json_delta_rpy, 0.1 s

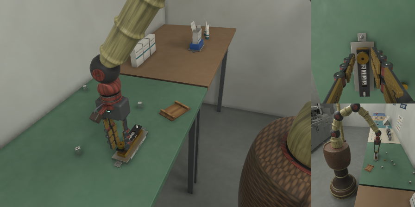R 528 288 70, -1 1 -100, 92 38 0, 36. Base. Camera 5 574 618, 62 -54 -57, -69 -72 -7

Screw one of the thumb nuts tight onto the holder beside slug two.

{"arm": {"position": {"x": 0.3, "y": 0.0, "z": 0.2}, "rotation": {"roll": -0.1, "pitch": 0.0, "yaw": 12.7}}}
